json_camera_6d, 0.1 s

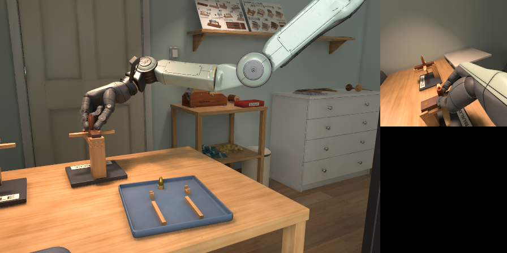R -279 -5 878, -8 84 -54, -99 -2 12, 3, tips 20 40 148, 22 69 150, 8 54 76, -14 51 67. Base. Camera 1124, 0 -98 -20
{"arm": {"position": [-0.279, -0.005, 0.878], "rotation": [-0.088, -0.550, -0.831, -0.993, -0.017, 0.117], "gripper": 0.003, "thumb": [0.020, 0.040, 0.148], "index": [0.022, 0.069, 0.150], "middle": [0.008, 0.054, 0.076], "ring": [-0.014, 0.051, 0.067]}, "base": [0.000, 0.000, 0.000]}

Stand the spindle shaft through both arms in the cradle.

{"arm": {"position": [-0.280, -0.005, 0.878], "rotation": [-0.089, -0.549, -0.831, -0.993, -0.017, 0.118], "gripper": 0.003, "thumb": [0.020, 0.039, 0.148], "index": [0.021, 0.070, 0.150], "middle": [0.008, 0.054, 0.076], "ring": [-0.014, 0.051, 0.067]}, "base": [0.000, 0.000, 0.000]}
